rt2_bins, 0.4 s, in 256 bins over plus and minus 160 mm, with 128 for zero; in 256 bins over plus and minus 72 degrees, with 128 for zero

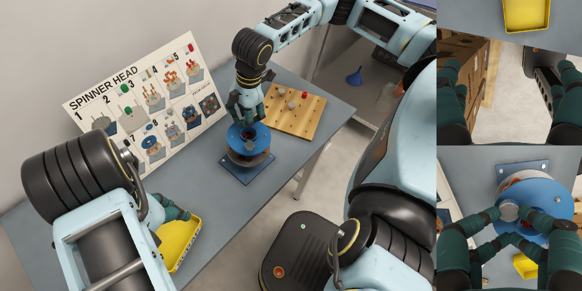R 424 -10 161, 2 8 -100, -96 28 1, 17, tips 18 -16 129, 19 16 130, -19 5 126, -19 -3 125. L 351 389 316, 0 0 -100, 0 -100 0, 112, tips 19 66 131, 19 -66 131, -19 -66 131, -19 66 131. Base. Camera 184 406 739, 36 -44 -82, -82 -57 -5

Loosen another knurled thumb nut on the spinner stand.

0 117 123 128 128 128 215 251 128 128 128 128 128 128 128 128 128 128 128 128 128 128 128 128 128 128 0 128 128 128 128 128 128 128 128 128 128 128 128 128 128 128
